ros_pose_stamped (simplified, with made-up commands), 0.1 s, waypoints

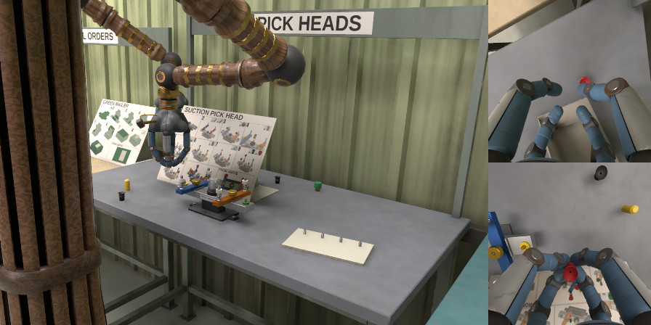R 439 138 113, -1 -1 -100, 77 64 -1, 8, tips 0 -13 176, 14 1 175, 1 15 175, -13 -1 175. L 686 397 138, 0 0 -100, 93 36 0, 42, tips 0 31 179, 31 0 178, 0 -30 179, -30 0 179. Base. Camera -523 -940 507, 76 60 -26, 63 -78 3
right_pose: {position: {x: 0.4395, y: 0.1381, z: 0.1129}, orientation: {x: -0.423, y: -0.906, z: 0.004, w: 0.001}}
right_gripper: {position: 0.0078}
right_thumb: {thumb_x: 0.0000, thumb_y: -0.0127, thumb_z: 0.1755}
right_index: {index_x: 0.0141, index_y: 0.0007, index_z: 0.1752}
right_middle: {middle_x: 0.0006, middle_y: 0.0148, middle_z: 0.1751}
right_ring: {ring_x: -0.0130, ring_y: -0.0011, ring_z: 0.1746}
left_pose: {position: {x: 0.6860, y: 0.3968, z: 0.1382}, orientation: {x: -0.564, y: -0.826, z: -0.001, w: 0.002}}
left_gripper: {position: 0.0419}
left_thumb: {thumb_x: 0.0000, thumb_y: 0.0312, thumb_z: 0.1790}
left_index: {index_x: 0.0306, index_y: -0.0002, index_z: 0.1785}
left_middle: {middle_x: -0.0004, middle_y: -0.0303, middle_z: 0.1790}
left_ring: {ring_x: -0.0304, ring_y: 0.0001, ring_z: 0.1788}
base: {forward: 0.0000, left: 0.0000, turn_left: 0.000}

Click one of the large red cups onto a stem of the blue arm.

right_pose: {position: {x: 0.4377, y: 0.1462, z: 0.0647}, orientation: {x: -0.423, y: -0.906, z: -0.003, w: 0.000}}
right_gripper: {position: 0.0005}
right_thumb: {thumb_x: -0.0010, thumb_y: -0.0065, thumb_z: 0.1715}
right_index: {index_x: 0.0049, index_y: 0.0000, index_z: 0.1700}
right_middle: {middle_x: -0.0025, middle_y: -0.0020, middle_z: 0.1644}
right_ring: {ring_x: 0.0017, ring_y: 0.0020, ring_z: 0.1649}
left_pose: {position: {x: 0.6860, y: 0.3967, z: 0.1382}, orientation: {x: -0.567, y: -0.824, z: -0.001, w: 0.002}}
left_gripper: {position: 0.0426}
left_thumb: {thumb_x: 0.0000, thumb_y: 0.0316, thumb_z: 0.1790}
left_index: {index_x: 0.0310, index_y: -0.0008, index_z: 0.1787}
left_middle: {middle_x: -0.0008, middle_y: -0.0307, middle_z: 0.1791}
left_ring: {ring_x: -0.0304, ring_y: -0.0001, ring_z: 0.1792}
base: {forward: 0.0003, left: 0.0001, turn_left: 0.000}
